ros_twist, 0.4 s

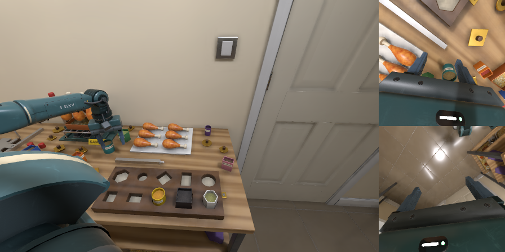R 330 -399 330, 0 0 -100, 0 100 0, 110. L 323 601 93, -3 -5 -100, -81 58 -1, 69. Base. Head 34 34. Camera 102 50 524, 68 46 -57, 56 -83 0

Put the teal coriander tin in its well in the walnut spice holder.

right_twist: {linear: {x: 0.000, y: 0.000, z: 0.000}, angular: {x: 0.00, y: 0.00, z: 0.00}}
right_gripper: {position: 0.110}
left_twist: {linear: {x: 0.028, y: 0.176, z: -0.033}, angular: {x: 0.06, y: -0.05, z: 0.23}}
left_gripper: {position: 0.069}
cmd_vel: {linear: {x: 0.000, y: 0.000}, angular: {z: 0.000}}
head: {pan: 0.00, tilt: 0.00}
